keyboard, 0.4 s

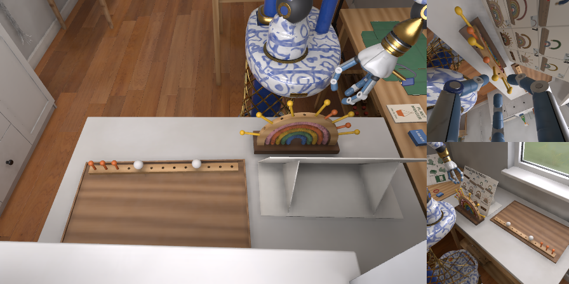R 335 559 567, -43 90 -2, -79 -39 -48, 38, tips 0 -27 147, 23 14 147, -23 14 146. Base. Camera 836, -4 81 59, 100 4 0

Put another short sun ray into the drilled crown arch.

> a88 s25 k1 e2 l4
